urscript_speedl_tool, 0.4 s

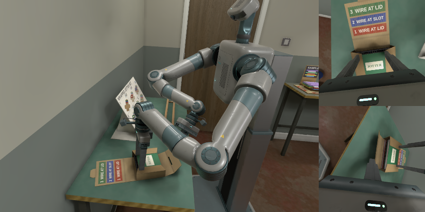R 109 633 828, -46 77 -45, -79 -59 -20, 0. L -62 618 732, -6 100 -2, -24 1 97, 98. Base. Camera 670, 2 42 91, 100 -5 0

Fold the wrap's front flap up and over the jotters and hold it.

speedl(in_tool([-0.017, 0.083, 0.037, -0.48, 0.13, -0.18]), a=5) # right
rq_move(255) # right
speedl(in_tool([0.000, 0.000, 0.000, 0.00, 0.00, 0.00]), a=5) # left
rq_move(59) # left
set_base([0.000, 0.000, 0.000])
